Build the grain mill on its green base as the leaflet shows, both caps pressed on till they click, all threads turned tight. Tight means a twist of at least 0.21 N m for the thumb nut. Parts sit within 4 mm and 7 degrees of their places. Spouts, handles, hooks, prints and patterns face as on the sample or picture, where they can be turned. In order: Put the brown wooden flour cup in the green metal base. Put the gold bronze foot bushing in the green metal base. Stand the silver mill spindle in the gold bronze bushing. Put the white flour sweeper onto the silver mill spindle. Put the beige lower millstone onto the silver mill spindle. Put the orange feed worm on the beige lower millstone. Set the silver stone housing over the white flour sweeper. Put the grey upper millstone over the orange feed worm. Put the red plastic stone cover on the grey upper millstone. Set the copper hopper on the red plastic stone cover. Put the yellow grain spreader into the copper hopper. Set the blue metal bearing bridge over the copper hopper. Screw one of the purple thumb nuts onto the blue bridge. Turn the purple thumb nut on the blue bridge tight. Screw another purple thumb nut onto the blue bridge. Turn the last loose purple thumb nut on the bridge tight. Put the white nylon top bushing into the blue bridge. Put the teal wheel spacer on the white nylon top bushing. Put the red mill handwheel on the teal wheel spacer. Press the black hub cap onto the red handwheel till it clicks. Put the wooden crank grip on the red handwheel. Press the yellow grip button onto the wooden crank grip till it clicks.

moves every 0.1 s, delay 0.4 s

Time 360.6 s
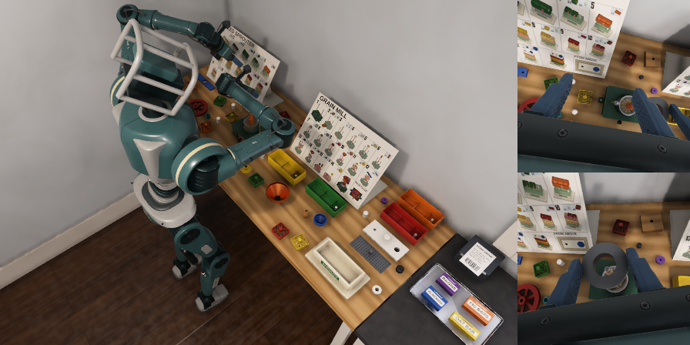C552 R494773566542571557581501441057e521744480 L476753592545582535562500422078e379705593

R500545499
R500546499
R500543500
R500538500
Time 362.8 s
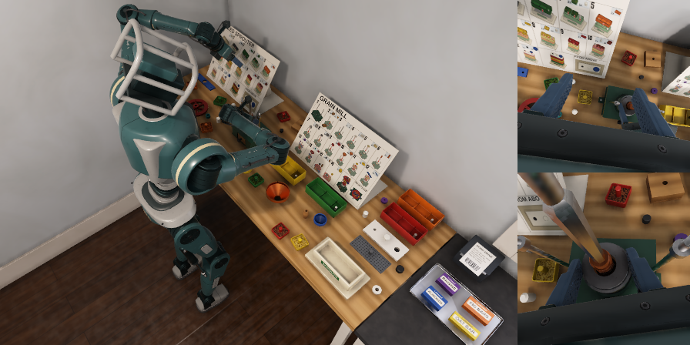C552 R494812566542571556580500440057e517764477 L476753592545582535562500422078e379705593

R501501500500500500511
hold
hold
hold
hold
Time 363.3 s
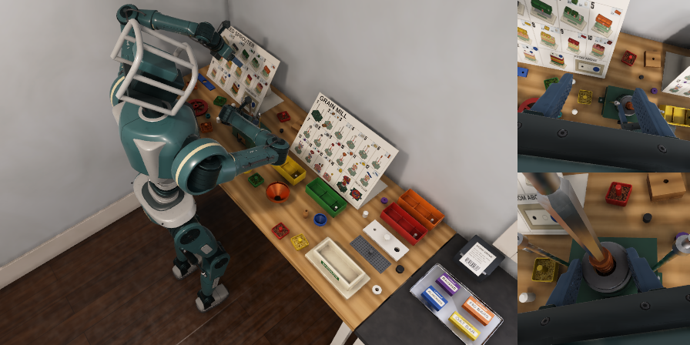C552 R494813566542571556580500440057e517764477 L476753592545582535562500422078e379705593

hold
R494491493e504494499
R487483484e506491498 L500501499500501500485
R476481474499500501500 L499507493500506499500
R470485467498500502500e503491501 L497516485500512499500
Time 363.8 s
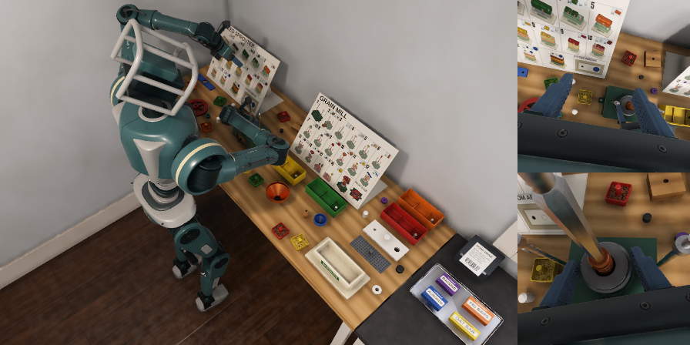C552 R494813566542571556580500440068e517764477 L476753592545582535562500422078e379705593

R482492460496500503500e511485494 L495528476499520498500
R504498457495500503500 L494537468499527497500
R532502461495500503500 L493542463499531496500
R552502468495500503500 L493544460499533496500
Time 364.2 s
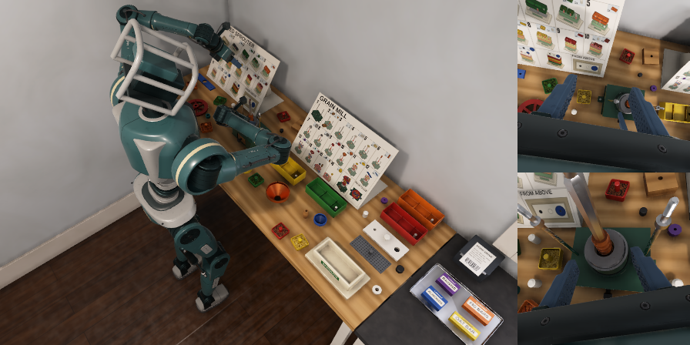C552 R487807559541572556580501440068e518762476 L476755590547582533557500418064e379706593

R563501472496500503500 L492544459499533496500e488521501
R564501474496500503500 L490545459499533497500e491519502
R562500474496500503500 L489544459499533496500e497522502
R558501476496501503500 L489545460499534496500e502522504
